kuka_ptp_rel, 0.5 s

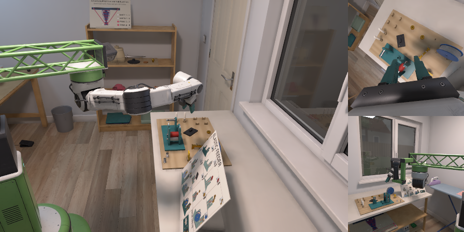R joints 80 107 -93 104 -66 54 1, 815 -129 1069, 41 29 -86, 35 -92 -14, 43. Torso joints 379. Base. Camera 109 -1098 1659, 47 74 -47, 85 -52 3

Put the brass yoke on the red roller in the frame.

PTP_REL {A1 -8.03, A2 2.54, A3 -3.02, A4 -10.24, A5 -4.27, A6 6.80, A7 19.16}
GRIP(27.9)
